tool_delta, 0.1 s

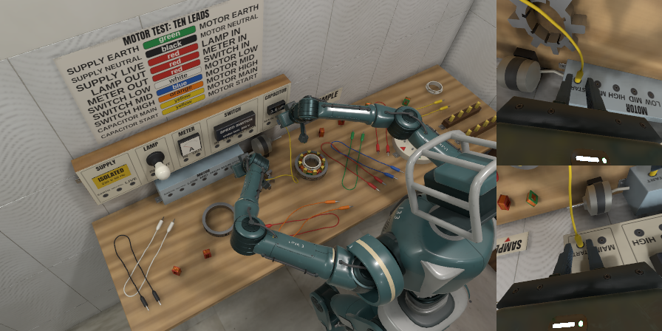R 121 1080 933, -28 82 50, -87 0 -49, 26. L -37 1214 818, -28 82 50, -87 0 -49, 26. Base. Camera 1288, -1 83 56, 100 1 0

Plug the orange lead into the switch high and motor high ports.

R509500455500500500500 L504500453500500500500 B500500500
